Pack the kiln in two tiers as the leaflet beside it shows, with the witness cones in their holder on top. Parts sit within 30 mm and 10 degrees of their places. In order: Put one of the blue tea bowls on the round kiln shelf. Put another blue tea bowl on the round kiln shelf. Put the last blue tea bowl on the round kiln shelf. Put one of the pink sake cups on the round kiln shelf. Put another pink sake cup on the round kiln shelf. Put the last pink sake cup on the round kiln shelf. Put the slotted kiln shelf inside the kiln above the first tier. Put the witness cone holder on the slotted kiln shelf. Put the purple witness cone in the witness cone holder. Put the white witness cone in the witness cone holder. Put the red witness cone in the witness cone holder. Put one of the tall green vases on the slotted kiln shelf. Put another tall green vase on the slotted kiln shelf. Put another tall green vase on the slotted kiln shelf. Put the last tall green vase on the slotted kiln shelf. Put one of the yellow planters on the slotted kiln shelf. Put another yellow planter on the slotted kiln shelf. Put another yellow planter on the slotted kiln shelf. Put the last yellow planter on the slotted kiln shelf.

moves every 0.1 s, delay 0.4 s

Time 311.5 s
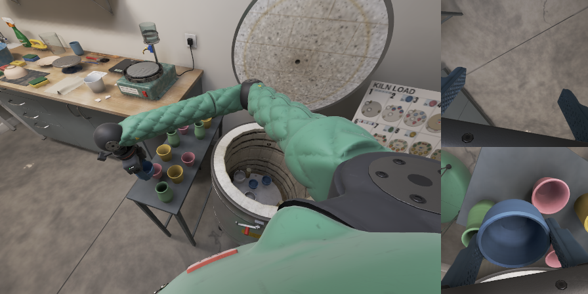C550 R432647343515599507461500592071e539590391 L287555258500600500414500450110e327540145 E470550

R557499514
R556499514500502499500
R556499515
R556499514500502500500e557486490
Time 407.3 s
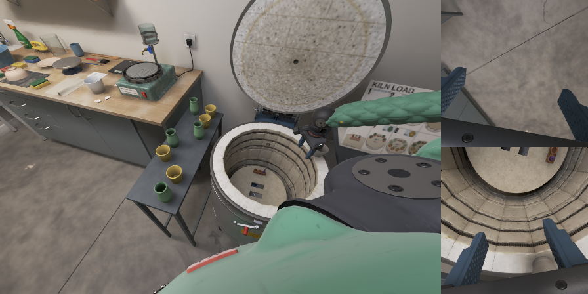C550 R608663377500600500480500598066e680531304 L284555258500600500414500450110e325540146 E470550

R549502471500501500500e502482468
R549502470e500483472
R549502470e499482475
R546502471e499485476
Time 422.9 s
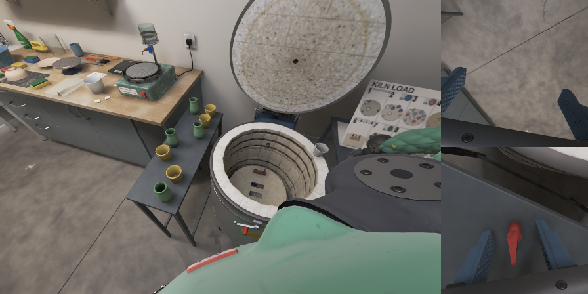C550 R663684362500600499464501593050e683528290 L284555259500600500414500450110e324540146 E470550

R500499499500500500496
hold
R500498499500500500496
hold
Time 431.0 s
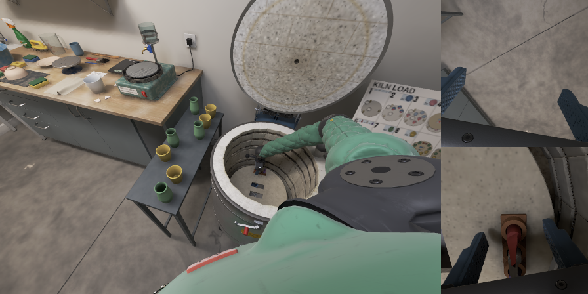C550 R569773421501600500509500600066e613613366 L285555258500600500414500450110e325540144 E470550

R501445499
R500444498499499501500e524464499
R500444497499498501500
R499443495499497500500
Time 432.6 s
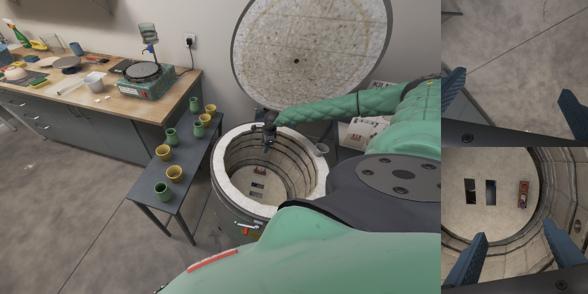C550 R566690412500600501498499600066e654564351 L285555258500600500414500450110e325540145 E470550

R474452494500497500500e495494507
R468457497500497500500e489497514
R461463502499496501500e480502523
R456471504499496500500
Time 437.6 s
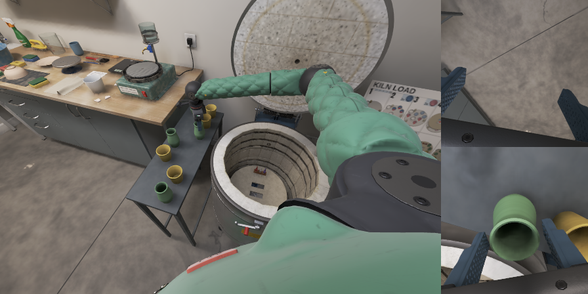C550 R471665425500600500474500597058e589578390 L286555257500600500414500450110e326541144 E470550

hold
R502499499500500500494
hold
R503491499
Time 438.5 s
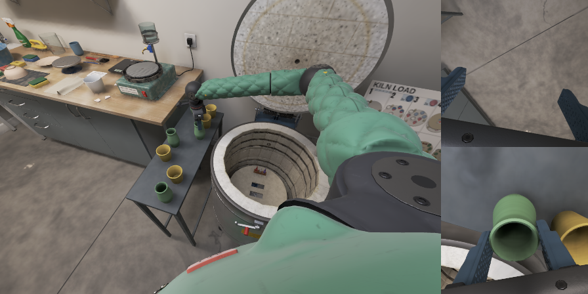C550 R471663425500600500474500597051e591576390 L286555257500600500414500450110e326541144 E470550

R552491484
R553496483
R554498483
R553498483
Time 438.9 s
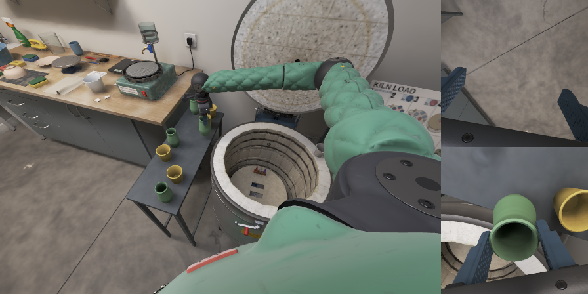C550 R485651421500600500474500597051e607570385 L286555257500600500414500450110e326541144 E470550

R554499483
R553500483e540488473
R554502484
R553504485
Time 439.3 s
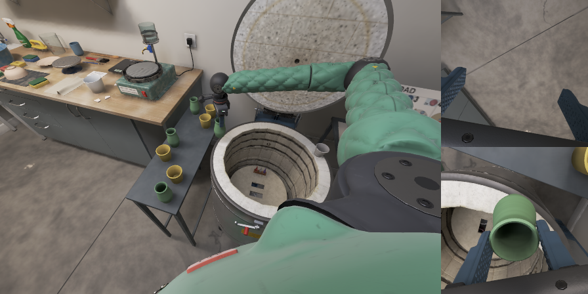C550 R506649414500600500474500596051e627566375 L285555257500600500414500450110e326540144 E470550

R553511486
R550516489
R545525494
R538534499
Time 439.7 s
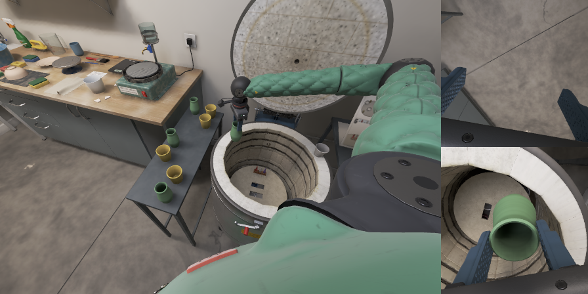C550 R528650407500600500474500596051e644562362 L285555258500600500414500450110e325541144 E470550

R528542504
R517548509
R506549512
R500551514e478518521
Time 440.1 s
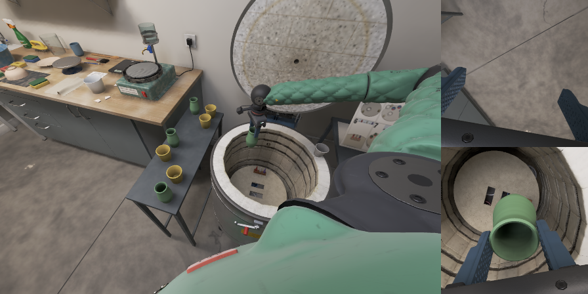C550 R547659404500600500474500596051e654560352 L285555258500600500414500450110e325540145 E470550

R497551515e474521523
R496549515e474523521
R497551512e473525520
R497550510e473526518
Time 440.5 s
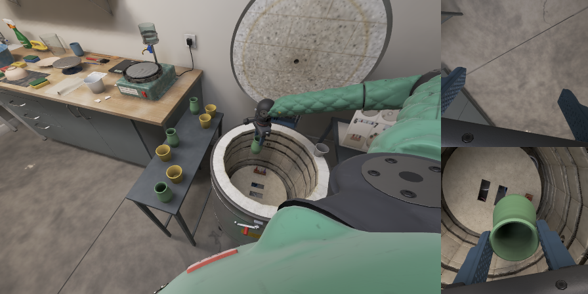C550 R553680408500600499474501597051e649566356 L285555258500600500414500450110e325540145 E470550

R498550508e473528516
R499552506e472529515
R499552504e472530513
R499553502e472530511
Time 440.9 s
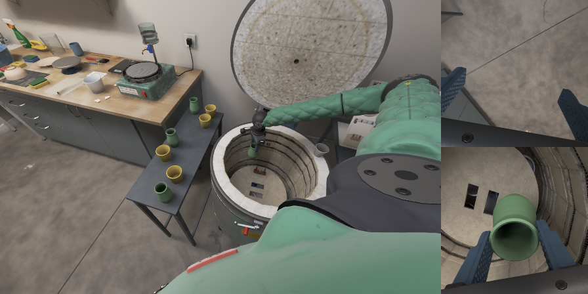C550 R552702414500600499474501597051e640575363 L285555258500600500414500450110e325540144 E470550

R500550500e473530509
R500544500e475528507
R500539499e478526505
R501531499e481522503
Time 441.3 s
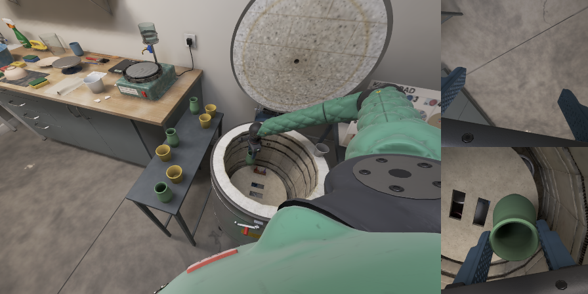C550 R551725417500600499474501597051e630587368 L285555258500600500414500450110e325540144 E470550

R501520500e486515502
hold
hold
hold
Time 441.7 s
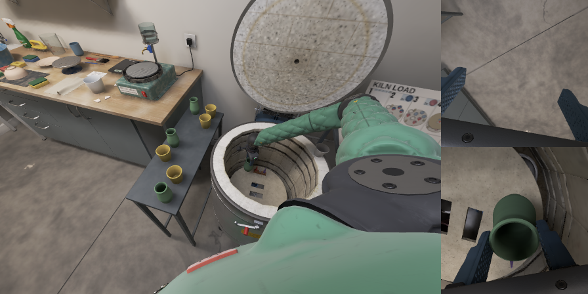C550 R551743417500600499474501597051e622596369 L285555258500600500414500450110e325540144 E470550

hold
hold
R501509500
R501518500
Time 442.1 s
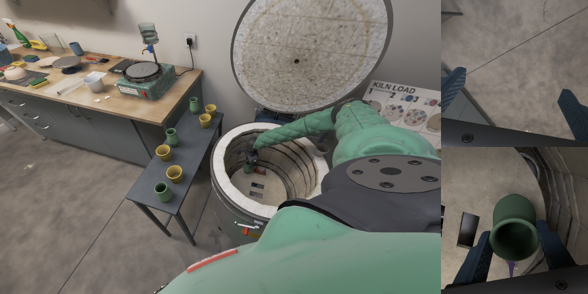C550 R551747417500600500474500597051e621598370 L285555258500600500414500450110e325541144 E470550

R500519499
R501514500
R502508500
hold
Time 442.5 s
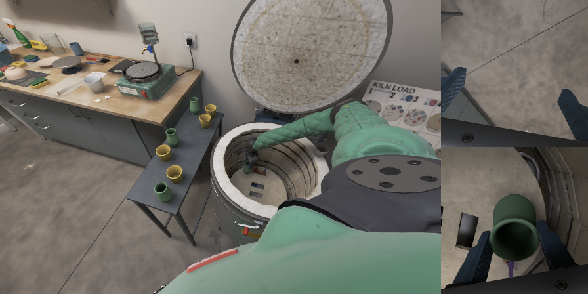C550 R551751417500600500474501597051e619600370 L285555258500600500414500450110e325540144 E470550

hold
hold
R500501500500500501515
hold
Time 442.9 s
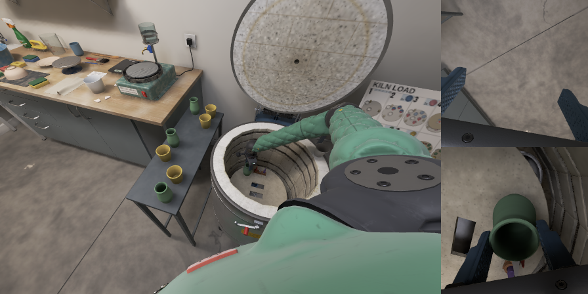C550 R551755417500600500474500597051e617603370 L285555258500600500414500450110e326541144 E470550

hold
hold
R500497499
R501483499
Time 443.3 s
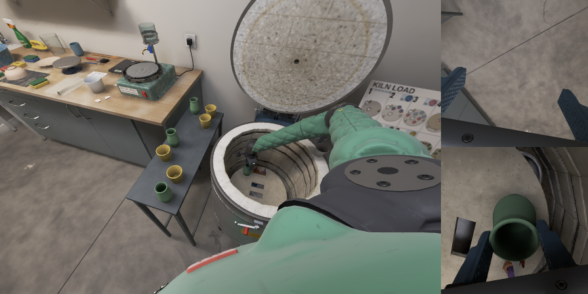C550 R551755417500600500474500597057e617603370 L285555258500600500414500450110e326540145 E470550

R501468499
R501455500
R501448499500501500500e519471500
R501443500e520469499
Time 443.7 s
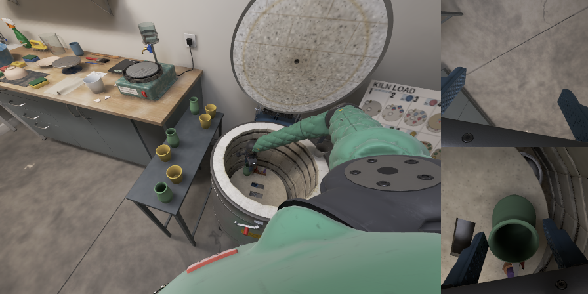C550 R551753417500600500474500597066e618602369 L285555258500600500414500450110e326540144 E470550

R502442498500502499500e520470497
R502443496500503499500
R503442494500503499500
R503443491500503499500
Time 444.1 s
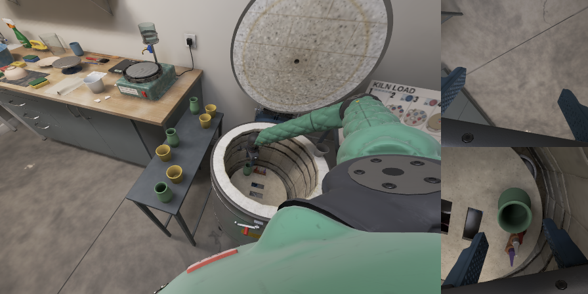C550 R551732417500600500475499597066e628589368 L285555258500600500414500450110e325540144 E470550

R504445489499503499500
R504445487499504499500
R504444486500504499500
R505445484500504499500
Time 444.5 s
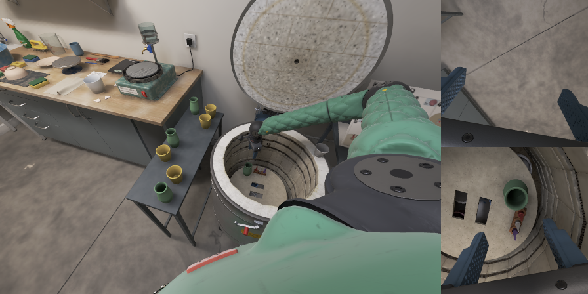C550 R552709415501600501479499598066e639577364 L285555258500600500414500450110e325540144 E470550

R505446484500504498500
R504445482499504498500
R501445481499504499500
R497448480500504499500
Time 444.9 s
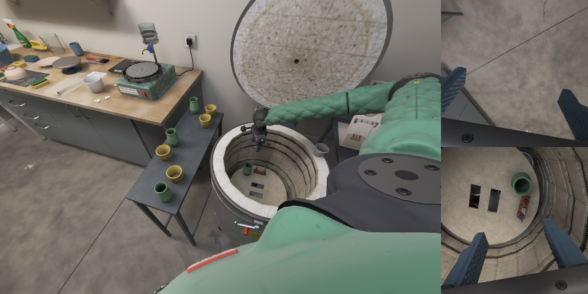C550 R553686409503600501484499599066e649567357 L285555258500600500414500450110e325540145 E470550

R491450477500505498500
R482454474499505498500e500493502
R475459471499505498500e494495509
R469467470500504499500
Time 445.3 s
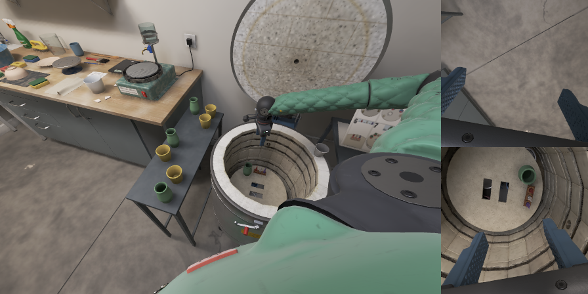C550 R553663402505600501490499599066e656560350 L285555258500600500414500450110e325540145 E470550

R463474468500504499500
R458481467499505498500
R456488469499505498500
R454493470499505499500
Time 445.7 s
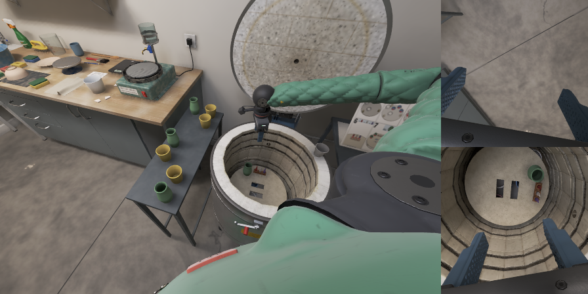C550 R543646390507600501497499600066e655557351 L285555258500600500414500450110e325540145 E470550

R453497470500504499500e455512538
R453500471500504498500
R452502471500504499500
R453504471499505499500
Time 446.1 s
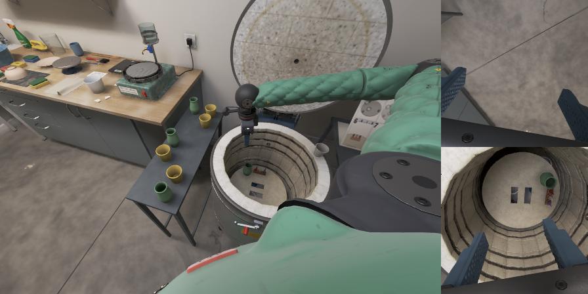C550 R525640377510600500504500600066e643562363 L285555258500600500414500450110e325540145 E470550

R453504471499505499500
R451504471500504499500e437517531
R451504472500504499500
R453503473500504499500
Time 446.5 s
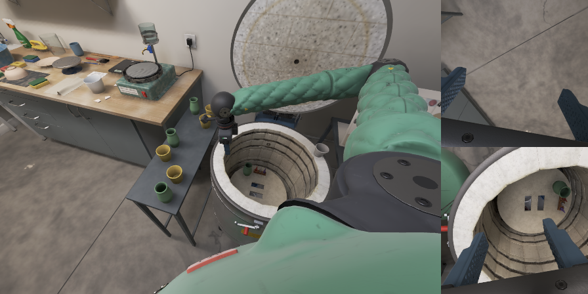C550 R505642365512599499510500599066e623569377 L285555258500600500414500450110e326540145 E470550

R452504471499504499500
R452503471500504499500
R453503472500503499500e434516512
R452504472500503500500e434513509
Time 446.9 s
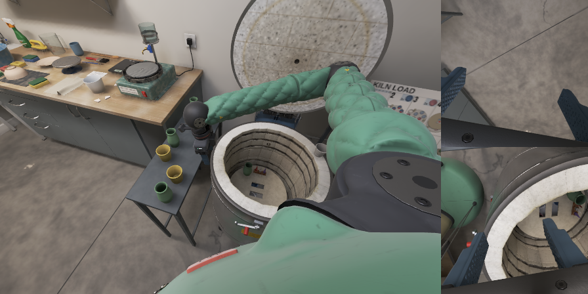C550 R485643353514599498516500599066e598576388 L285555258500600500414500450110e326540145 E470550

R454504473500503500500
R455503473500503500500
R458503475500503500500
R464502478499502500500
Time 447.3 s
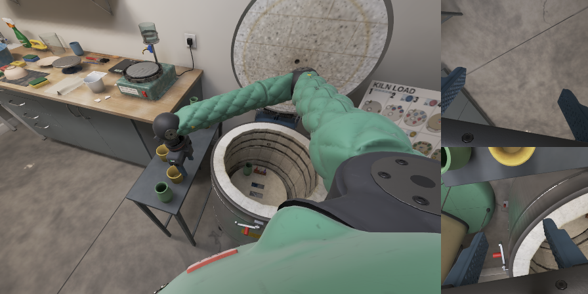C550 R464645341516599497521500598066e571582393 L286555258500600500414500450110e326540145 E470550

R472502483499501500500
R485500491500501500500
R496499497
hold
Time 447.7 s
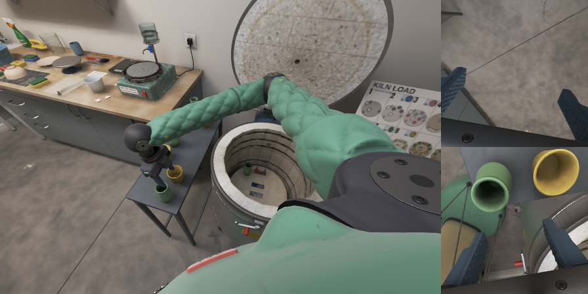C550 R447647331517599496525500597066e549588393 L286555258500600500414500450110e327540145 E470550

hold
R502512500500500500508
R502525499
R502531499
